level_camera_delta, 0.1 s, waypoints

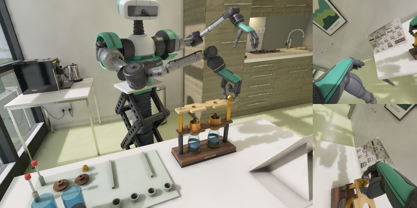R 324 291 755, -1 100 0, 93 1 -37, 10, tips 10 29 125, 21 63 125, 7 45 69, -10 41 62, -22 41 56. L 521 104 1096, 0 100 0, -61 -1 79, 96, tips 15 12 123, 21 -106 124, 4 -106 125, -13 -107 122, -28 -104 102. Base. Camera 1309, -2 38 92, 100 5 0

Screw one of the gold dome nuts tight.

R500500500500500499490t509509496i496492497m500500499r500500500l501500499 L499499500500499500500 B500500500
